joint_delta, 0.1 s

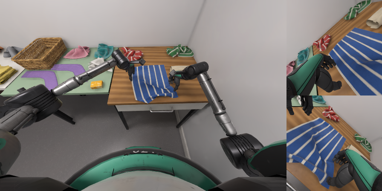R joints 20 25 -16 104 27 -80 11, 510 -193 871, -11 4 -99, 98 19 -10, 54, tips 15 12 124, 21 81 125, 4 82 125, -12 82 121, -27 84 109. L joints 59 29 -66 85 35 -67 50, 587 77 884, -4 -3 -100, -100 8 3, 53, tips 15 -13 125, 21 -81 126, 4 -81 125, -13 -81 122, -27 -84 109. Torso joints 304. Base. Head 0 52. Camera 103 0 1348, 57 0 -82, 0 -100 0

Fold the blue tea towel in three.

R564464473405466547498499t500500500i500500500m500500500r500500500l500500500 L506463496441471518511501t500500500i500500500m500500500r500500500l500500500 B500500500
